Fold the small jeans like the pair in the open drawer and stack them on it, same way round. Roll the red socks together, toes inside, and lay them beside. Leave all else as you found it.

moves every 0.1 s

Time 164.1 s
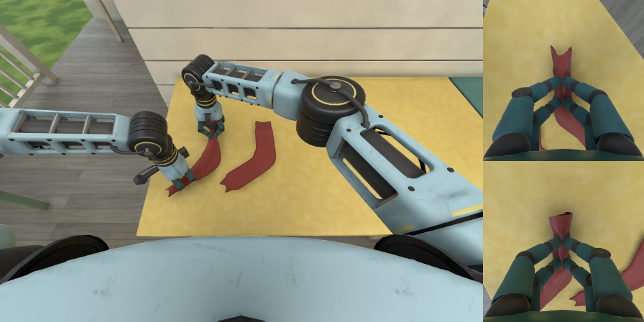C562 R475622347500600500600500507000t519491631i519507632m481506632r481490632e537555303 L455622302500600500435500576000t518505631i519489631m481489631r481505631e386544279 E500562

R501489499 L501490499
hold
hold
L501499499
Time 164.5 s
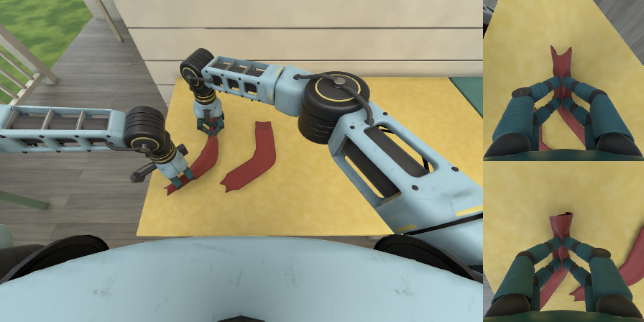C562 R475620347500600500600500507000t519491631i519507632m481506632r481490632e537554304 L455619302500600500435500576000t518505631i519489631m481489631r481505631e386543279 E500562

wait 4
R502499498
hold
hold
hold
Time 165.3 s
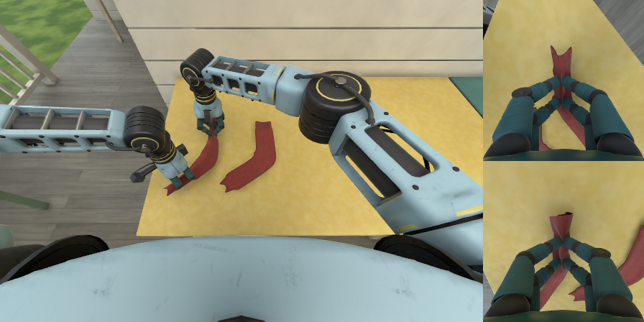C562 R475620347500600500600500507000t519491631i519508632m481506632r481490632e538553304 L455620302500600500435500576000t518505631i519489631m481489631r481505631e386543279 E500562

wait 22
R502498499 L502498499
R504497499 L504497500
R506495499 L506495500
R509493499 L508493500
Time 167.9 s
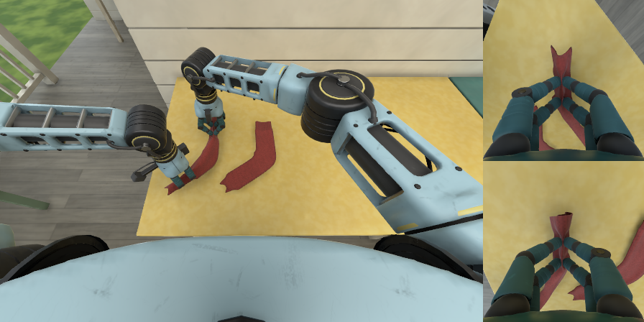C562 R476619347500600500600500508000t519491631i519508632m481506632r481490632e539553304 L456619302500600500435500576000t518505631i519489631m481489631r481505631e387543279 E500562

R511491500 L510491500
R513490500 L511490500500501500500
R515489500500501500500 L514489501
R517488500 L515488501
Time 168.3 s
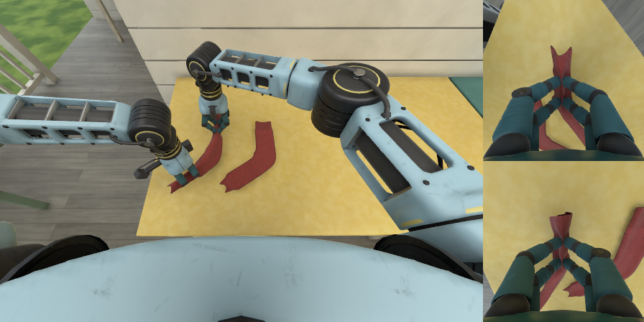C562 R480616348500600500600500507000t519491631i519508632m481506632r481490632e544551306 L460615302500600500436500577000t518505631i519489631m481489631r481505631e389541282 E500562

R520489500 L518489501500501500500
R522490501499501500500 L520491501
R523494500499501500500 L522494502500501500500
R524496501 L523497502500501500500
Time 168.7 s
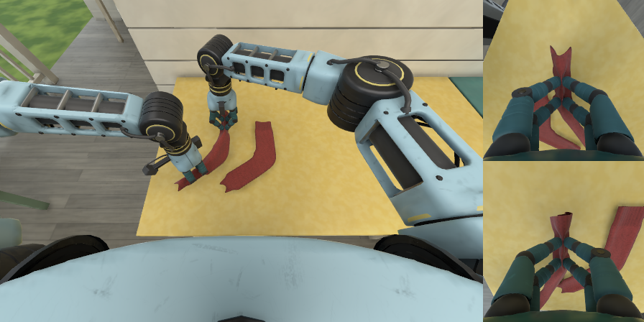C562 R486613348500600500600500506000t519491631i519508632m481506632r481490632e551549307 L465613303500600500437500577000t518505631i519489631m481489631r481505631e393540287 E500562

R525498501500501500500 L524498502e522494518
R526499501 L525499502500501500500e523496518
R528499501500501500500 L527499502e524497518
R529499501500501500500 L527500502501501499500
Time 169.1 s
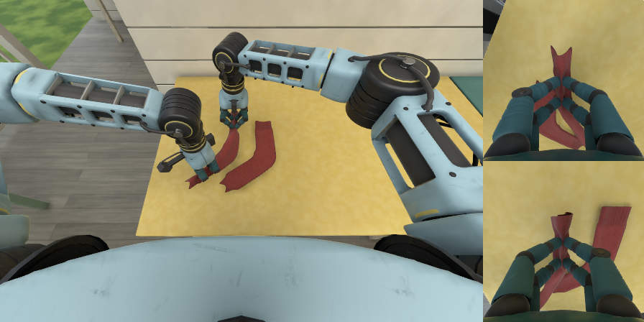C562 R496612349500600500600500505000t519491631i519508632m481506632r481490632e559548307 L475612304499600500437500578000t518505631i519489631m481489631r481505631e401538293 E500562

R530500501 L528500502501502499500
R529500501500501500500 L528500502
R529500501499502499500 L528500502
R529500501 L528500502500501500500
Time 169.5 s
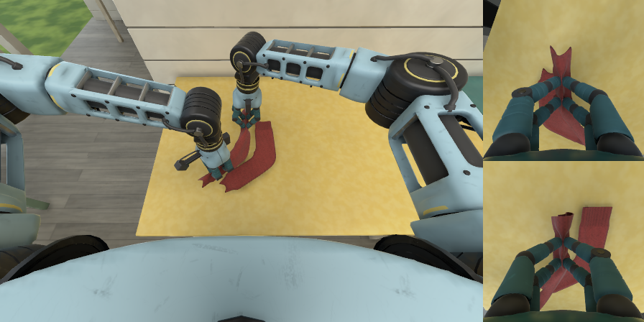C562 R505612350500600500600500503000t519491631i519508632m481506632r481490632e568548307 L484612305500600500439500579000t518505631i519489631m481489631r481505631e409538299 E500562

R529500501 L527500502
R528500500500501500500 L526499502500501500500
R526500500 L524500501
R525500500500501500500 L523500501500501499500
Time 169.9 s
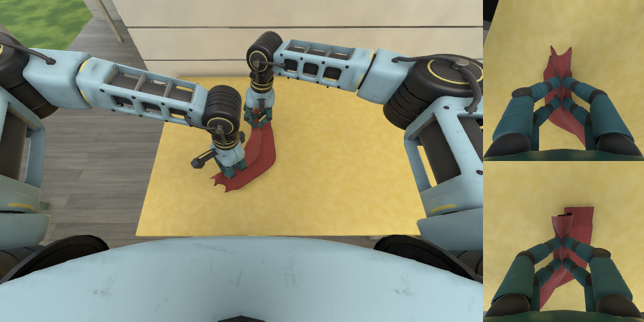C562 R514612350500600500600500502000t519491631i519508632m481506632r481490632e575548306 L492612306499600500440500580000t518505631i519489631m481489631r481505631e418538303 E500562

R523500501500501500500 L521500500500501499500
R521500501 L519500500
R518500500500501500500 L516501500501501500500
R515502499 L514503499
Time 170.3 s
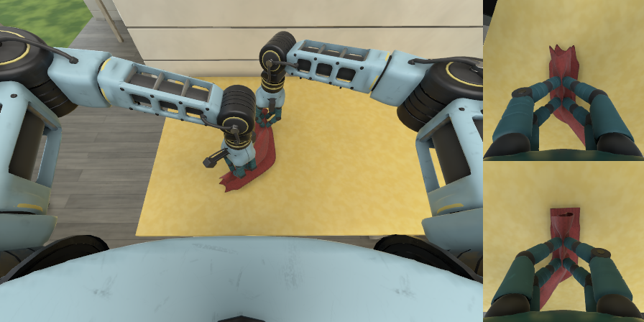C562 R521612351499600500600501501000t519491631i519508632m481506632r481490632e581548304 L499612306500600500440500580000t518505631i519489631m481489631r481505631e424539305 E500562

R513508497500501499500 L511510497
R510515495 L509517496500501499500
R506520496 L504522497
R501522498 L499522499
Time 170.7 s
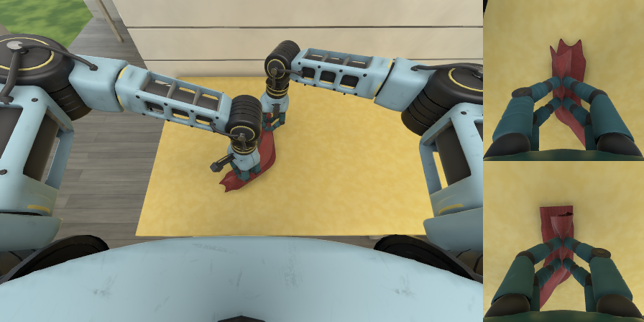C562 R524617350500600500600500500000t519491631i519508632m481506632r481490632e584549303 L501618306500600500441500581000t518505631i519489631m481489631r481505631e428542306 E500562

R497522500 L495521500e499507500
R494520502 L493519502
R494518502 L494516502
R495515501 L495514502
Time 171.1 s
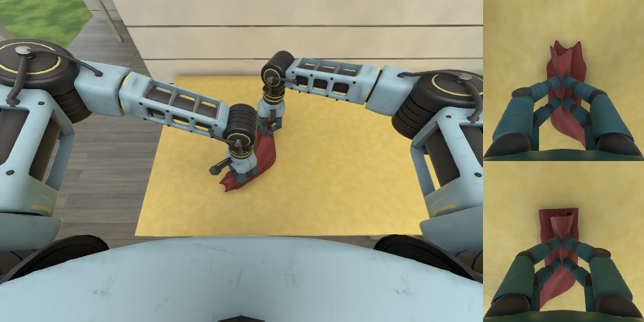C562 R523624351500600500600500500000t519491631i519508632m481506632r481490632e581552303 L500624306500600500441500581000t518505631i519489631m481489631r481505631e427543306 E500562

R496513500 L496512501
R497511500 L497511501
R498508500 L498508500
R499506500 L499506500
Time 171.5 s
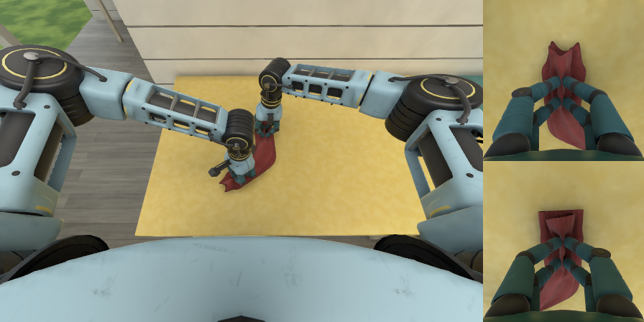C562 R522627351500600500600500500000t519491631i519508632m481506632r481490632e580554304 L499627307500600500441500581000t518505631i519489631m481489631r481505631e427545306 E500562

R499503500 L499504499
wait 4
L500499499
R499500499 L499499499
hold
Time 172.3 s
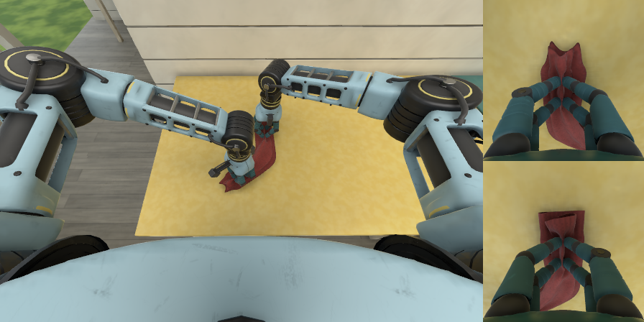C562 R522628351500600500600500500000t519491631i519508632m481506632r481490632e579555304 L499628307500600500441500581000t518505631i519489631m481489631r481505631e427546306 E500562

hold
R499499499
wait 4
R500501499 L499501499
R500502499 L499502499
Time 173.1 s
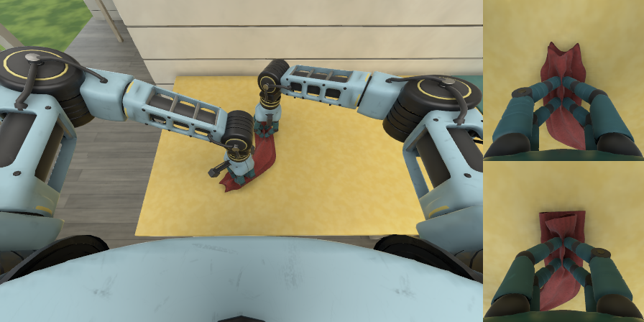C562 R522628351500600500600500500000t519491631i519508632m481506632r481490632e579555304 L498628307500600500441500581000t518505631i519489631m481489631r481505631e427546306 E500562

R500503499 L499503499
R500503499 L500503499
R500503499 L500503499
hold
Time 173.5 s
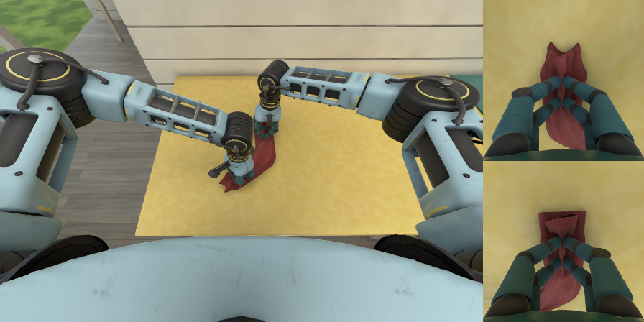C562 R522629351500600500600500500000t519491631i519508632m481506632r481490632e579555304 L498629307500600500441500581000t518505631i519489631m481489631r481505631e427546306 E500562

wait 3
Rt500514493i500478487m500479487r500523488 Lt500488493i500520490m500520490r500481489
Rt500503497i500493495m500494495r500509495 Lt500500497i500507496m500507495r500496495
Rt500490500i500510499m500512499r500492499 Lt500514500i500492500m500492500r500513500
Rt500485500i500516499m500518499r500486499 Lt500518500i500486500m500486500r500519500
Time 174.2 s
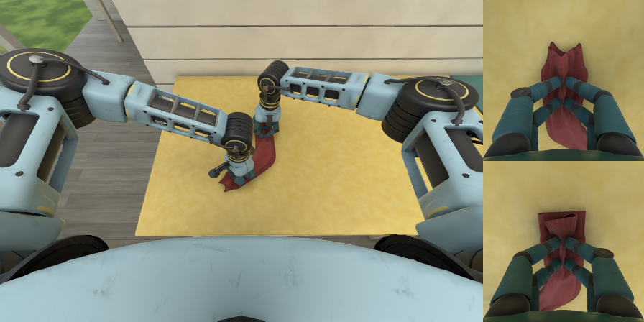C562 R522629351500600500600500500007t519487630i519511630m481510631r481488630e579556304 L498629307500600500441500581008t518512630i519488630m481488630r481510630e427546306 E500562

Rt500484501i500519500m500519500r500483500 Lt500519501i500483501m500484501r500520501
Rt500487500i500516500m500517500r500485500 Lt500514500i500486501m500486501r500517500
Rt500495500i500512500m500512500r500489500 Lt500509500i500490501m500490500r500512500
Rt500501500i500508500m500508500r500497501 Lt500502500i500493501
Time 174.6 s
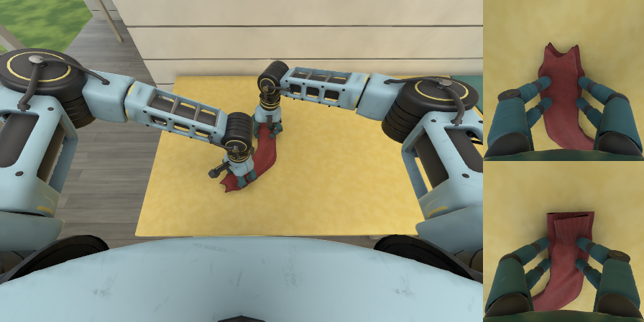C562 R522629351500600500600500500039t519473631i519528630m481528630r481471630e579556304 L498629307500600500441500581040t518529631i519473631m481472631r481529631e427546306 E500562

Rr500502501 Lt500495499i500505499m500506499r500493499
Ri500502500m500502500r500504500 Lt500488498i500517496m500518496r500481496
Ri500499500r500504500 Lt500497500i500503500m500503500r500497500
Ri500498501m500499501 Lt500498500i500504500m500503500r500497500
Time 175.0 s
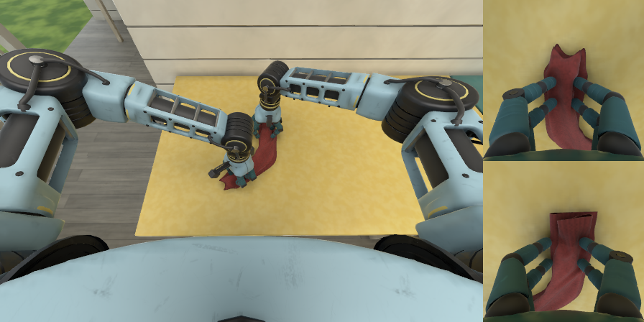C562 R522629351501600500600499500039t519475631i519530630m481530630r481475631e579556304 L498629307500600500441500581025t518522630i519481629m481481629r481520629e427546306 E500562

Ri500497501m500498501 Lt500493499i500509498m500508498r500492498
Ri500496501m500497501 Lm500511497
Ri500496500m500497500 Lt500496500i500506499m500506499r500494499
Ri500496500m500497500 Lt500499501i500501501m500501501r500499501
Ri500496500m500497500 Li500498502m500498502r500502502
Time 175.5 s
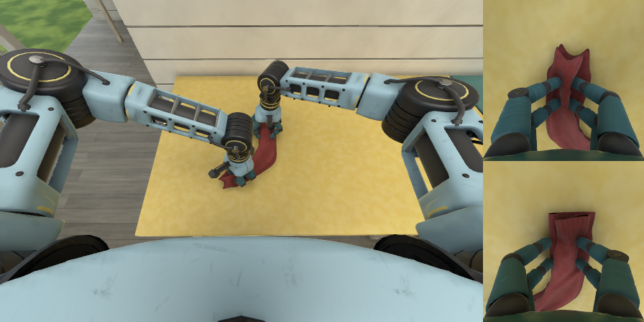C562 R522629351501600500600499500035t519475631i519526631m481527631r481476631e579556304 L498629307500600500441500581011t518516630i519489628m481488628r481513628e427546306 E500562

Rm500497500 Lt500500501m500498502
Ri500497500m500497500 Li500498501
R499500499500500501500 Lm500499501r500501501
hold
Lm500499501r500501501
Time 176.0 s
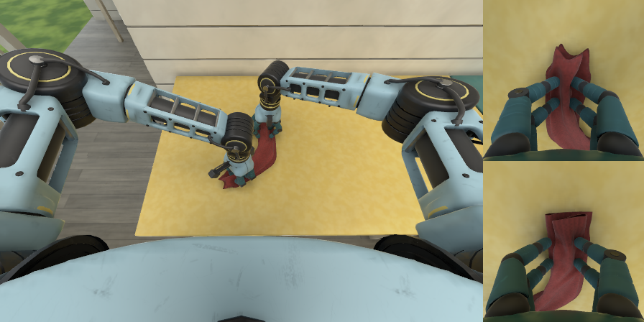C562 R522629351500600500600500500032t519475631i519523631m481524631r481476631e579556304 L498629307500600500441500581012t518516630i519487630m481486630r481515630e427546306 E500562

Li500498501
hold
Lm500499500
Ri500501500
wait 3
R500497499m500500501 L500498499
R500493499 L500494499
R500488499 L500489499
R500483499m500501500 L500484499
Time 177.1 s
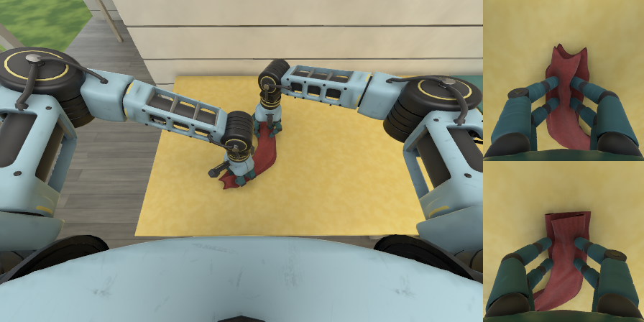C562 R521627351500600500600500500032t519475631i519524631m481524632r481476631e579555304 L498628307500600500441500581014t518516631i519486630m481486630r481516631e427546306 E500562

R500479499 L499480499
R500476499 L499477499
R500476499500499500500m500500499 L498474500500502501500
R500477498500497500500 L495474500500504501500t500508501i500490501m500490501r500508501
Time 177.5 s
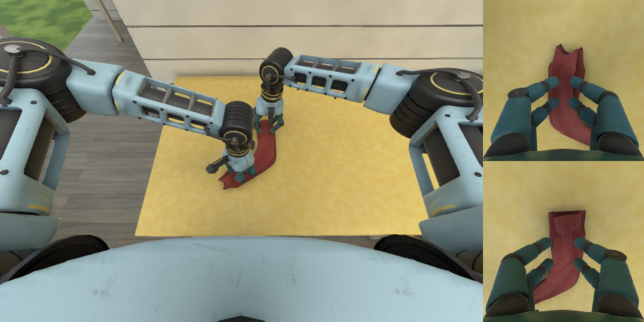C562 R522620351500600500600500501032t519475631i519524631m481524631r481476631e581552304 L498621307500600500442500581014t518516631i519486630m481485630r481516631e425542305 E500562

R500480497500495500500 L487474500500506500500
R501482496500493499500 L478475501500508500500r500507500
R501485495500492499500 L467475501500510500500t500503500
R501486494500492500500 L459476502500510500500
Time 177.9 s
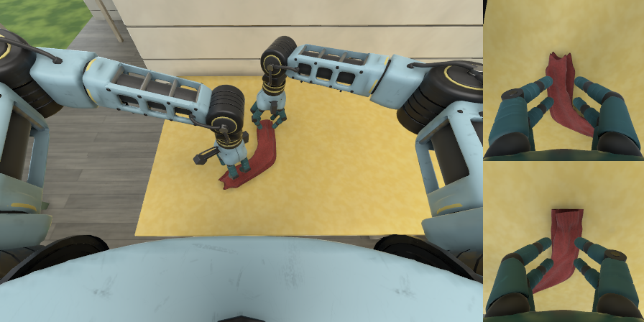C562 R522615350500600500600500506032t519475631i519524631m481524631r481476631e582549304 L493613307500600500447500585030t518523631i519477631m481477631r481523631e418538303 E500562

R501487493500492500500 L453478502500510501500e455489478
R502488493499493500500 L449479502500510501500e453490473
R502490492499493500500 L447480502500510501500e452492468
R502491492500492500500 L446481502499510501500e455497465
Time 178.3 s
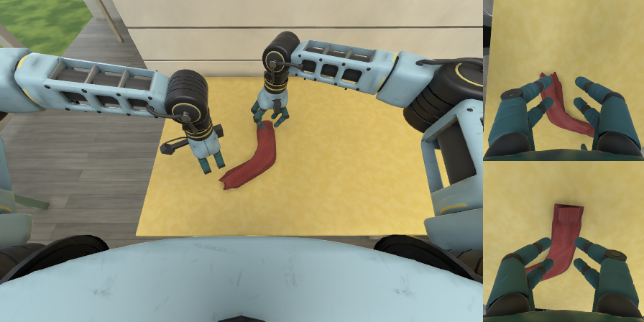C562 R522611348500600500599500516032t519475631i519524631m481524631r481476631e584548303 L476606309501600501459500591032t518525631i519476631m481476631r481524631e402536294 E500562

R502492492500491500500 L448483502499511501500e458500463
R502492492500490500500 L449484502499512501500e462502462
R503492491500489500500 L449484502500513501500
R504493490500488500500 L448485502500513501500
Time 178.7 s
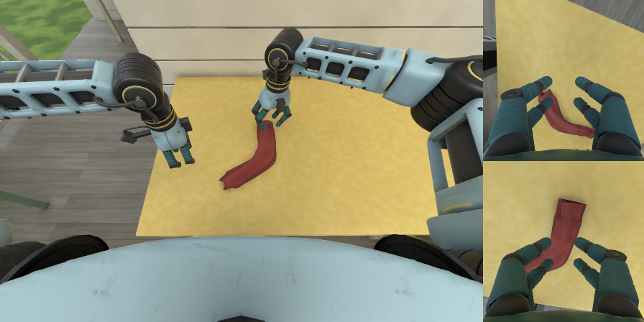C562 R523608346500600500596500527032t519475631i519524631m481524631r481476631e586546302 L458600310501600500472500596032t518525631i519476631m481476631r481524631e388536280 E500562

R504494490500488500500 L446485502500513501500
R504494490500489500500 L445486502500513501500
R504495489499489500500 L446488502500512501500
R504496490499490500500 L448489502500512501500
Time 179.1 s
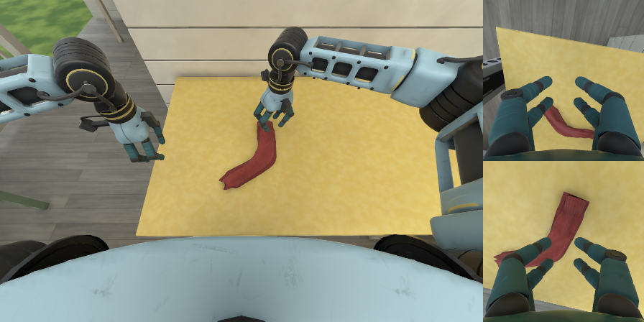C562 R524607343500600501592500539032t519475631i519524631m481524631r481476631e589545301 L443596311501600500485500599032t518525631i519476631m481476631r481524631e378539265 E500562

R504497491500491500500 L454492501500510502500
R503498492500492500500 L461493501500509502500
R502498493500494500500 L470495500500506502500
R502499495500496500500 L478496500500505501500
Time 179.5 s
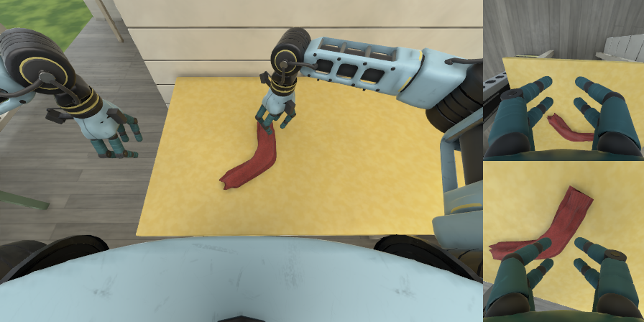C562 R525606340500600500587500549032t519475631i519524631m481524631r481476631e591545300 L426593312501600500497500600032t518525631i519476631m481476631r481524631e375543255 E500562

L487498500
R502499498500499500500
hold
hold
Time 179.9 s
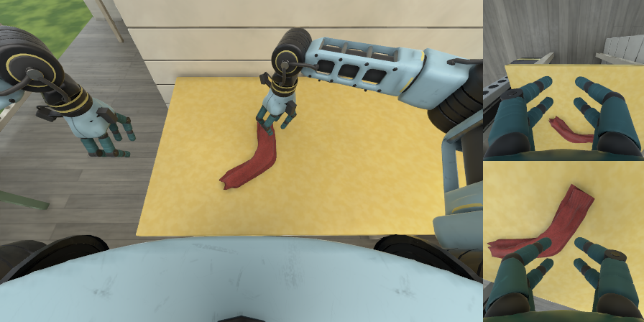C562 R526606340500600500586500551032t519475631i519524631m481524631r481476631e591545300 L423592312500600500500500600032t518525631i519476631m481476631r481524631e374544253 E500562

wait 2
R500500499
L502499499
hold
L502498499
hold
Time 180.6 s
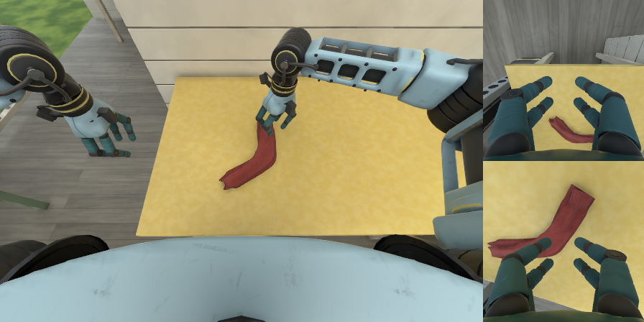C562 R525606340500600500586500551032t519475631i519524631m481524631r481476631e591545300 L423592312500600500500500600032t518525631i519476631m481476631r481524631e374543253 E500562

hold
hold
B499501500
B494506500
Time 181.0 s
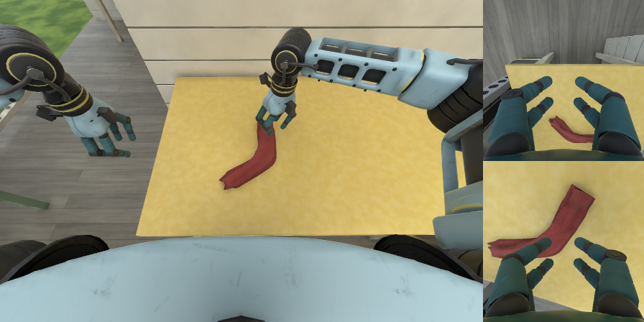C562 R525606340500600500586500551032t519475631i519524631m481524631r481476631e591545300 L423592312500600500500500600032t518525631i519476631m481476631r481524631e374543253 E500562

B483515500
B472525501
B463534501
B458538501
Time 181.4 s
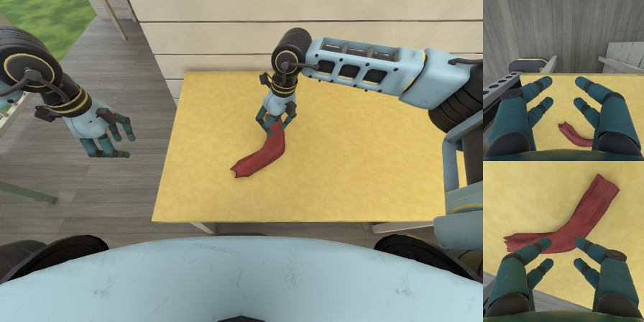C562 R525606339500600500586500551032t519475631i519524631m481524631r481476631e593545302 L423592311500600500500500600032t518525631i519476631m481476631r481524631e376544254 E500562

B457539501
B461535501
B468529501
B479519500
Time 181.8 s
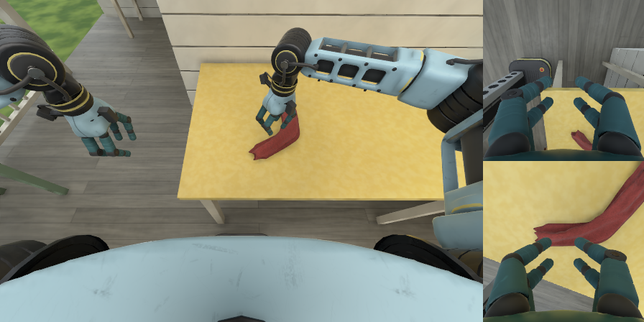C562 R526606340500600500586500551032t519475631i519524631m481524631r481476631e593545302 L424592312500600501500499600032t518525631i519476631m481476631r481524631e376543256 E500562

B491509500
hold
L503500502
hold
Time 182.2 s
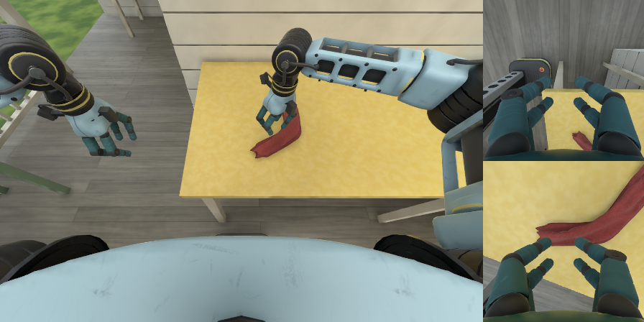C562 R525606340500600500586500550032t519475631i519524631m481524631r481476631e590545299 L423592312500600500500500600032t518525631i519476631m481476631r481524631e374543253 E500562

hold
hold
hold
hold
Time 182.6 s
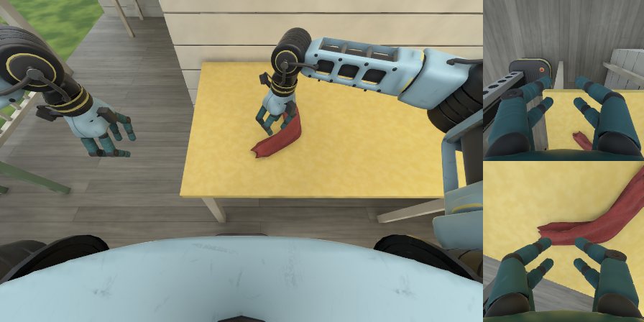C562 R525606340500600500586500551032t519475631i519524631m481524631r481476631e591545300 L423592312500600500500500600032t518525631i519476631m481476631r481524631e374543253 E500562

hold
hold
hold
R496504495501499499500
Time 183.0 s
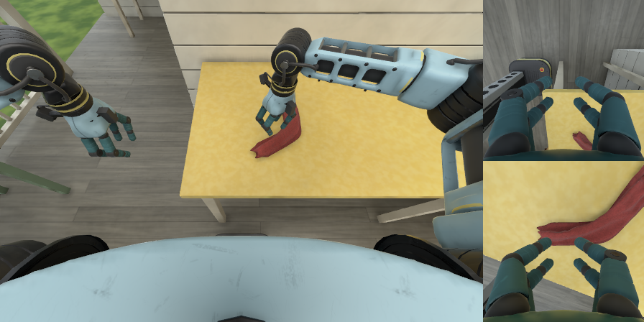C562 R525606340500600500586500551032t519475631i519524631m481524631r481476631e591545300 L423592312500600500500500600032t518525631i519476631m481476631r481524631e374543253 E500562

R491510492502499497500
R485517487503498496500
R481521484503498495500
R478523483504498494500
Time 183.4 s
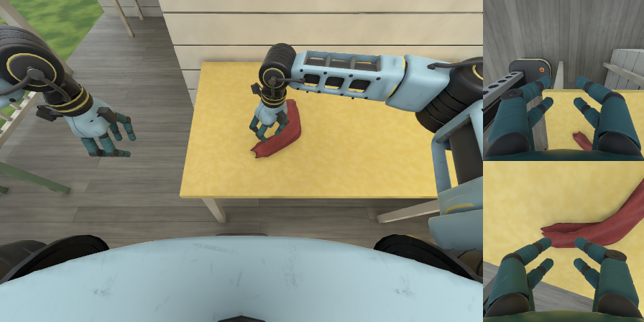C562 R520611336505600503585494552032t519475631i519524631m481524631r481476631e587546302 L423592312500600500500500600032t518525631i519476631m481476631r481524631e374543253 E500562

R478524482504498494500
R480521484504498495500
R484518486503498496500
R490511491
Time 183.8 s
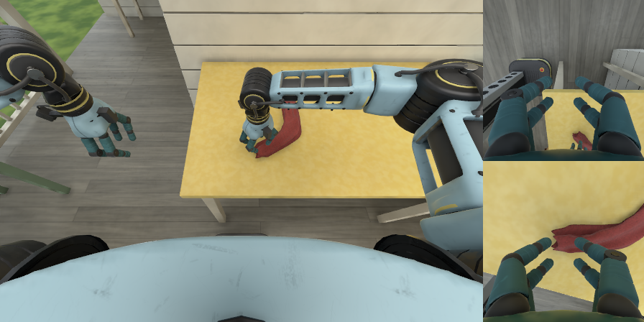C562 R514619331511599507583487554032t519475631i519524631m481524631r481476631e580549305 L423592312500600500500500600032t518525631i519476631m481476631r481524631e374543253 E500562

hold
R500501498
hold
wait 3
R502499499
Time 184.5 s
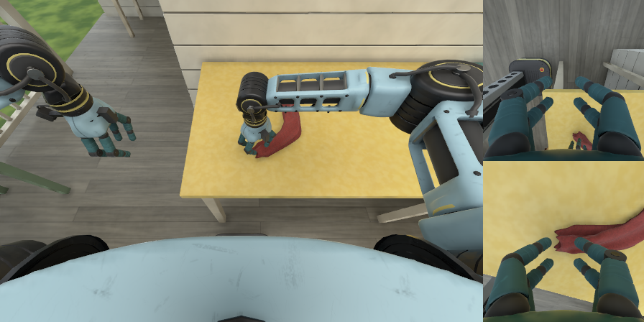C562 R513619331512599508583486554032t519475631i519524631m481524631r481476631e579549305 L423592312500600500500500600032t518525631i519476631m481476631r481524631e374543253 E500562

hold
hold
hold
hold
R502504499
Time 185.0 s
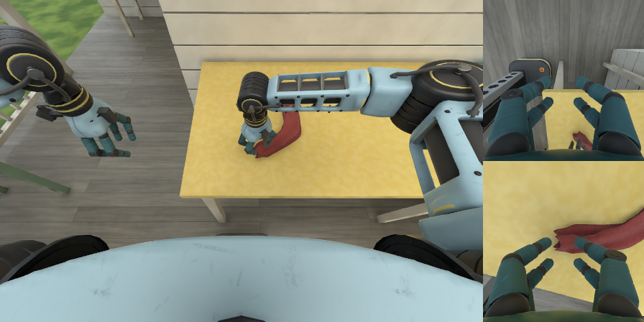C562 R513619330511599508583486554032t519475631i519524631m481524631r481476631e579549305 L423592312500600500500500600032t518525631i519476631m481476631r481524631e374543253 E500562

R502508499
R503514499
R503516499
R503518499
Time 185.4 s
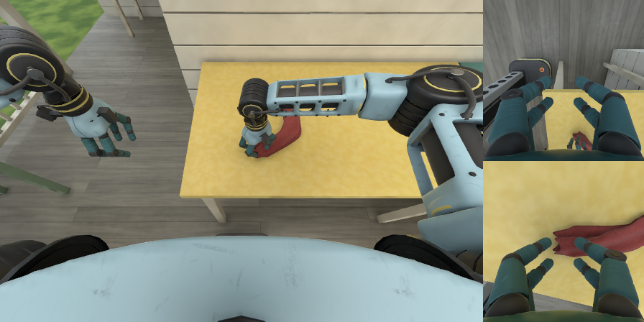C562 R514624330512599507583486554032t519475631i519524631m481524631r481476631e579551305 L423592312500600500500500600032t518525631i519476631m481476631r481524631e374543253 E500562

R503518499
R503517498
R503514498
R502509499
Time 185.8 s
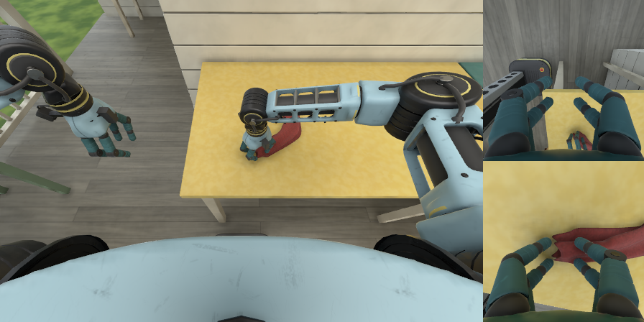C562 R515629330512599507583486554032t519475631i519524631m481524631r481476631e579554305 L423592312500600500500500600032t518525631i519476631m481476631r481524631e374543253 E500562

hold
R501501499
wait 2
R501500499501500499500t500505500i500495500m500496500r500505500
R501500499501500498500
